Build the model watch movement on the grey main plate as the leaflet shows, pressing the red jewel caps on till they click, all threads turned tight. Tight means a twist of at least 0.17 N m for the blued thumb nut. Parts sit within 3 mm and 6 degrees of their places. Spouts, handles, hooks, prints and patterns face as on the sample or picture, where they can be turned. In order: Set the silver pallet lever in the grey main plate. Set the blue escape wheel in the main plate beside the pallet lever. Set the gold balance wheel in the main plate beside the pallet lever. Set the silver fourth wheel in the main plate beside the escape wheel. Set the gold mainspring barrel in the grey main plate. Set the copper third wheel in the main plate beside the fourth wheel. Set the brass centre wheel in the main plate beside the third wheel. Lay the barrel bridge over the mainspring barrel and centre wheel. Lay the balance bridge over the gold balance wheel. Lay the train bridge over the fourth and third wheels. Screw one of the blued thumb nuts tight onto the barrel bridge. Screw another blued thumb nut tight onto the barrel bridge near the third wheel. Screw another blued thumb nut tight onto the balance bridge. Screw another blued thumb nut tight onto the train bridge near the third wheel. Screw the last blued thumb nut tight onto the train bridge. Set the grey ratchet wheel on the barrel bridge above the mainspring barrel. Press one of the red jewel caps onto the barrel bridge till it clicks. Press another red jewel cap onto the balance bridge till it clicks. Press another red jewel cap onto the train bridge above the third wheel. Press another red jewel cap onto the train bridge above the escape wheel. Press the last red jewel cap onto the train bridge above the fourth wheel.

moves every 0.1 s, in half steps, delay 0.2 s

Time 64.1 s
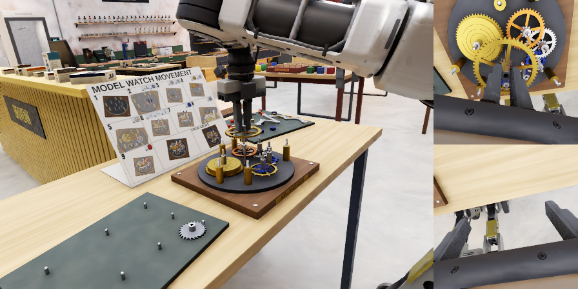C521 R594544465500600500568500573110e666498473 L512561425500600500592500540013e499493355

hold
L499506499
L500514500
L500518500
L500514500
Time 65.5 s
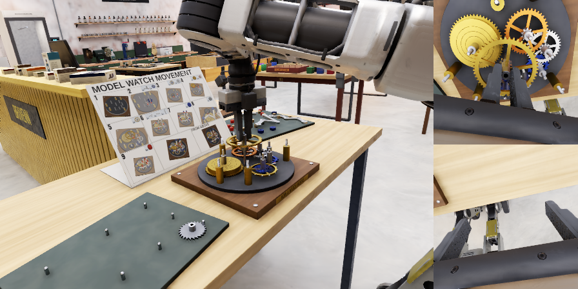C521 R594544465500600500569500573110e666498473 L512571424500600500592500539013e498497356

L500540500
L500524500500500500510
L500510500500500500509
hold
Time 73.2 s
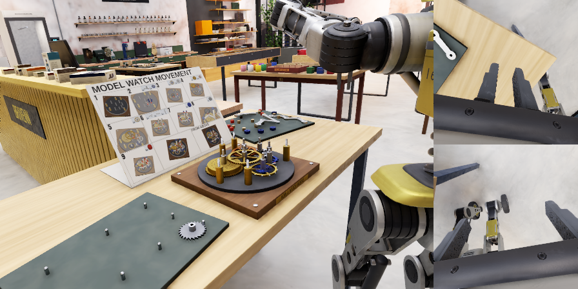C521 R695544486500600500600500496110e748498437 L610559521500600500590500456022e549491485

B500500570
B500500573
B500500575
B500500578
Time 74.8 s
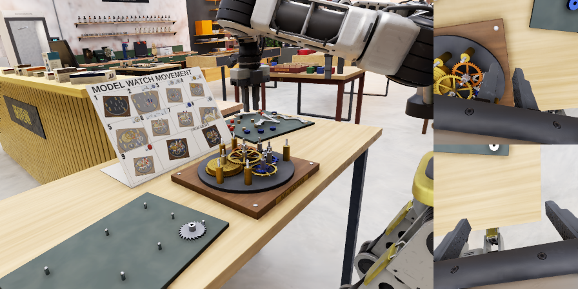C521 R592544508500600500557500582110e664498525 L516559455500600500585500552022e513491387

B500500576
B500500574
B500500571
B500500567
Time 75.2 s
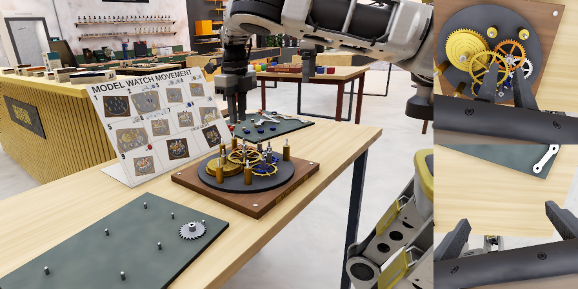C521 R568544497500600500537500593110e635498531 L507559429500600500571500570022e519491362

B500500563
B500500559
L500500503 B500500554
B500500550
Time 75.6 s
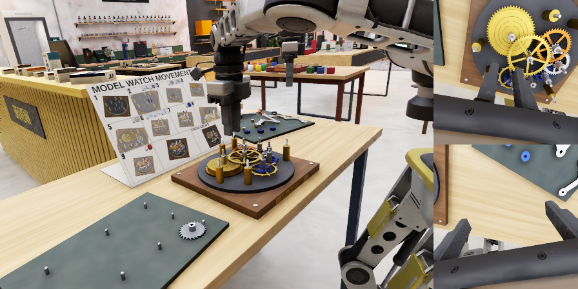C521 R551544485500600500519500598110e610498531 L504559407500600500557500582022e529491342

B500500545
B500500540
R501500501 B500500535
B500500529
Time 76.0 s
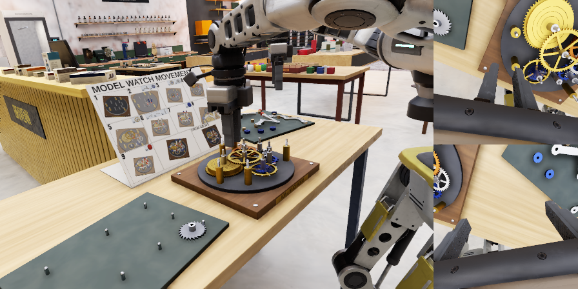C521 R542544476500600500507500600110e592498527 L504559393500600500546500589022e538491330

B500500523
B500500518
R501500501 L500500503 B500500513
B500500507
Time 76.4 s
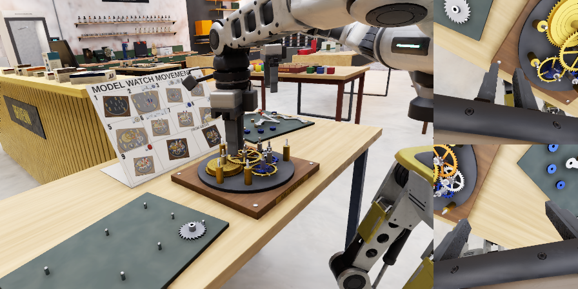C521 R537544470500600500500500600110e583498525 L505559384500600500540500592022e544491324

hold
hold
R505500521500506500460 L494498480
R511500544500514500460 L485496458
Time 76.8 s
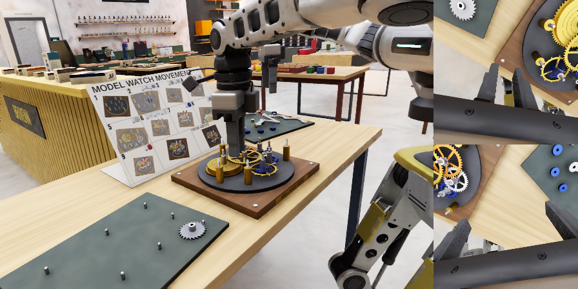C521 R536544470500600500499500600110e582498524 L505559382500600500539500592022e545491323

R517500566500520500460 L476494433
R520500583500526500460 L470494416
R521500591500530500462 L467494410
R521502594500530500500 L467492407
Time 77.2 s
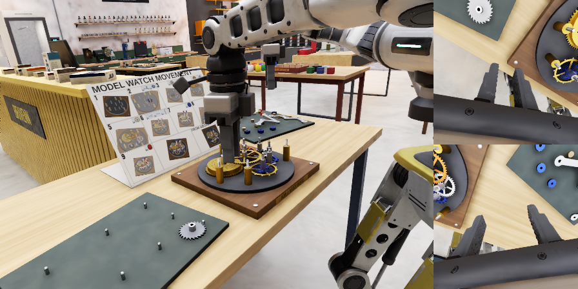C521 R540544483500600500513500599033e592505529 L501558369500600500538500592022e548493315

R522502596501528499500 L467492407
R522502596501528499500 L467492407
R522500596501530501500 L467492410
R522500596501530501500 L468494414
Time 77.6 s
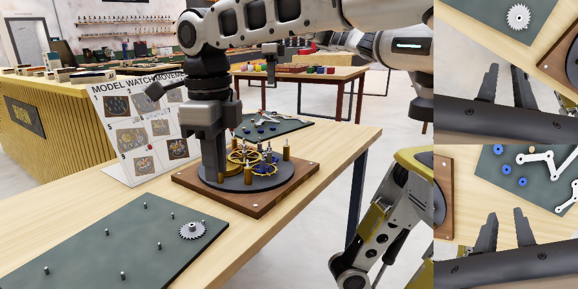C521 R544544503500600499534501594024e606513532 L493556349500600500539500592022e551495307

R522500593501530499500 L476496430
R522502587501528499500e524524498 L482496452e506498494
R516500570501520499500e516518498 L491498478
R510500548500514500500e511504500 L497498494
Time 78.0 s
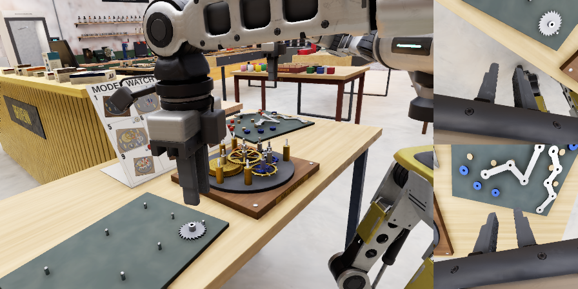C521 R549544523500600500554500584024e615519532 L488555334501600500538500592022e553496304

R505500524
R502500507
hold
hold
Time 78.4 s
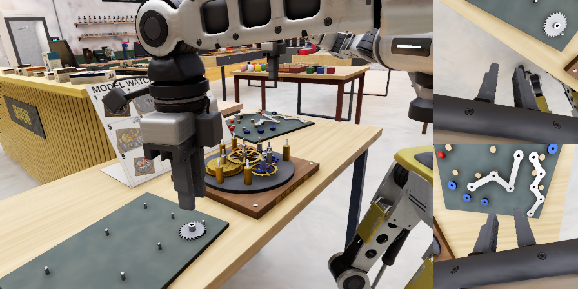C521 R551544530500600499559500581024e616520531 L488555333500600500538500592022e553496304

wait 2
R499500499
hold
R499500499
R499500499500502500500
hold
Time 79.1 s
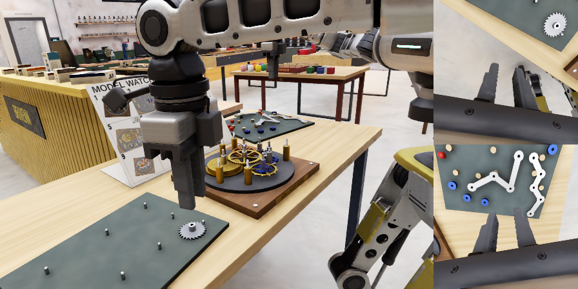C521 R551544530500600500559500581024e616519532 L488555333500600500538500592022e553496304

R500504500
R502518504500506503500
R503536508500514506500
R503556514499520510500
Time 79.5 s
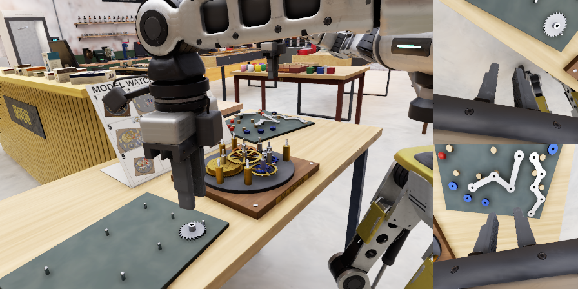C521 R550545530500600500560500580024e617520531 L488555333500600500538500592022e553496304

R503572517497526511500
R505578518499530513500
R505580518500530511500
R505578518500528511500
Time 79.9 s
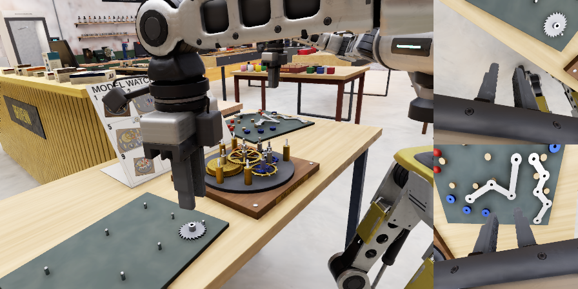C521 R551560533491600500575507566024e626524530 L488555333500600500538500592022e553496304

R503574520500526511500
R502558516502522510500
R502540510502516507500e515512493
R502520504502508504500
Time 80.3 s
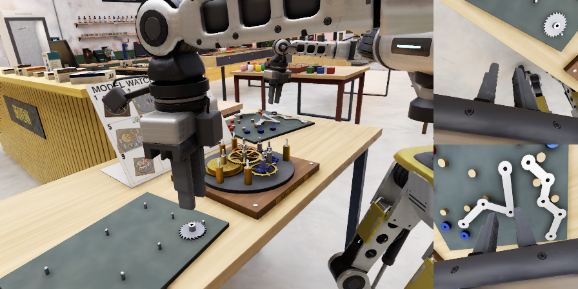C521 R552576537484599503585512551024e632526528 L488555333500600500538500592022e553496304

hold
R500500500
hold
hold
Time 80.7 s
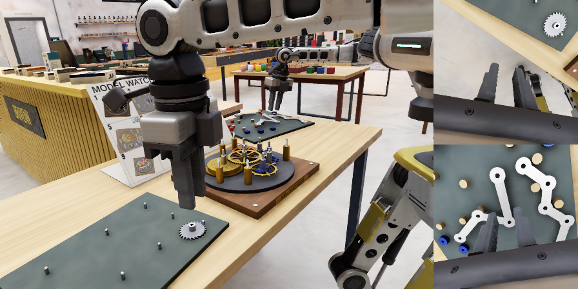C521 R552578538482598504587514548024e634527527 L488555333500600500538500592022e553496304

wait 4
R496518502
R493534502499500501500
R493542502
R494540500
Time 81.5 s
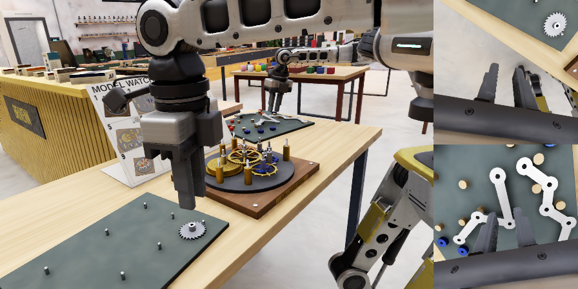C521 R551582538482598503587514548024e633527527 L488555333500600500538500592022e553496304

R496532499
R497520500
hold
R500502500
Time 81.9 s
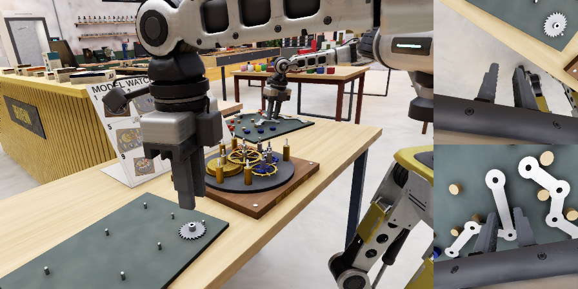C521 R551589538482598503587514548024e632526528 L488555333500600500538500592022e553496304

R500500500500500500476e499508499
hold
hold
R500500500
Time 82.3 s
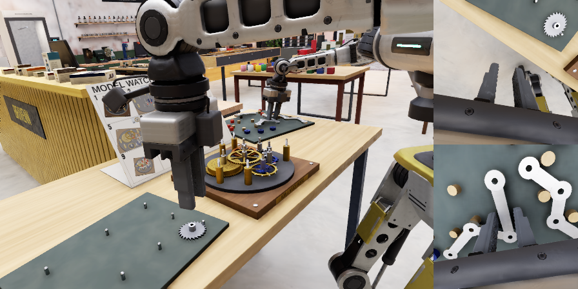C521 R550589538482598503587514548015e632527528 L488555333500600500538500592022e553496304

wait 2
R500478500
R499452499
R497424492
R493408482e492500503
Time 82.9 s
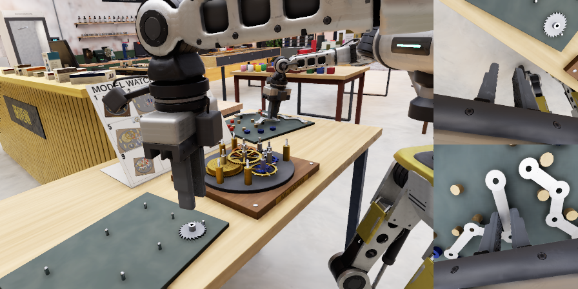C521 R550584538482598503587514548015e632526528 L488555333500600500538500592022e553496304

R482414458499498499500e476496508
R472430437e464486512
R466456420498494496500e451478514
R463480409500492494500e442474514
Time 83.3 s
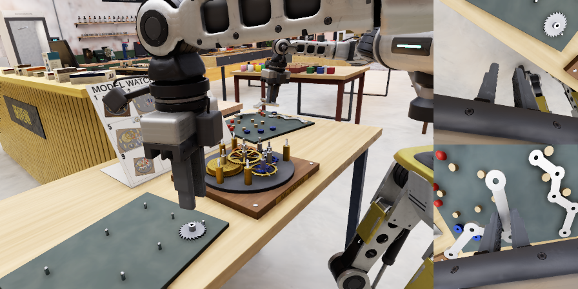C521 R547566529482598503586514548015e627525529 L488555333500600500538500592022e553496304

R461494405500492494500
R462500403498492496500
R461500402498492496500
R461500402498492496500
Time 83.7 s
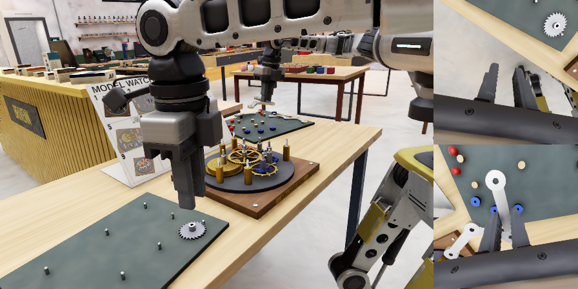C521 R538564509487599502584510553015e613518532 L488555333500600500538500592022e553496304

R460498403498494496500
R461498405498494496500
R461498405498494496500e406456474
R460500403498492496500
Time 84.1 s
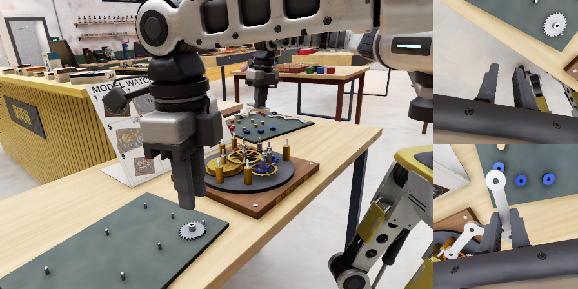C521 R529564485491600501581507558015e593510530 L488555333500600500538500592022e553496304

R458498405498492496500
R461500405498494496500
R461498405498494496500
R461498402498494496500
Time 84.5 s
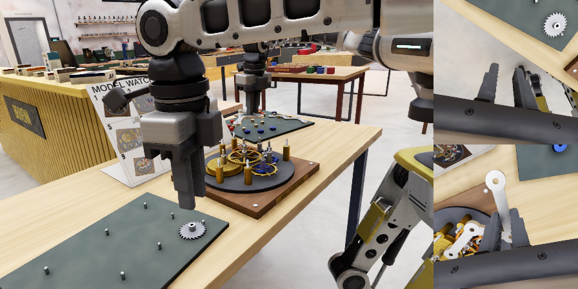C521 R521564467494600501579504562015e572502520 L488555333500600500538500592022e553496304

R460498403500492497500
R461500405500492497500e429486424
R462502406498492496500e436490419
R464508410498492496500
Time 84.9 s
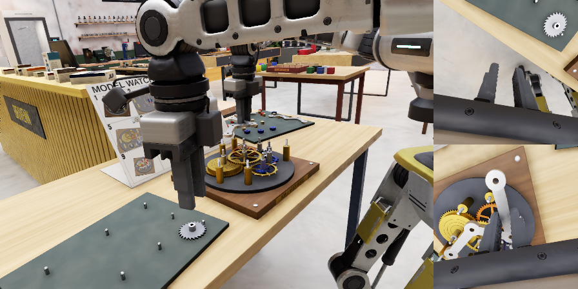C521 R512564446498600501575501566015e555498504 L488555333500600500538500592022e553496304

R473516433500494497500
R483522459
R493516485
R497506497499500501500
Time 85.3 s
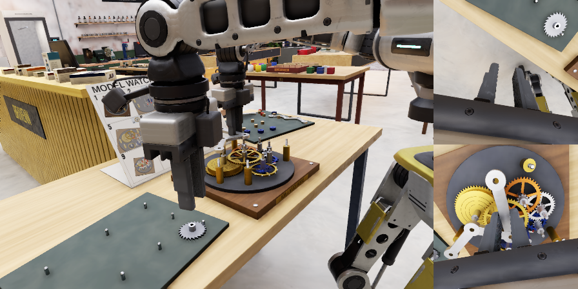C521 R507567431501600501573499569015e545500491 L488555333500600500538500592022e553496304

hold
hold
R501506501
R501514501
